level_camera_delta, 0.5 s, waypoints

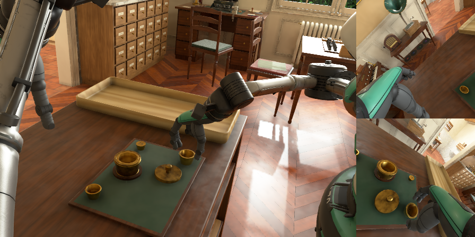R 59 434 665, 0 100 0, -73 0 68, 53, tips 15 13 124, 24 80 125, 6 81 125, -10 40 66, -21 39 60. L -220 219 410, 0 100 0, 88 0 -48, 96, tips 15 12 123, 21 -106 124, 4 -106 125, -13 -107 122, -28 -104 102. Camera 483, 4 46 89, 100 -8 0

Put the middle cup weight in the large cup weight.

R500510500500500500485t500507500i500491500m500491500r500500499l500500500 L500500500
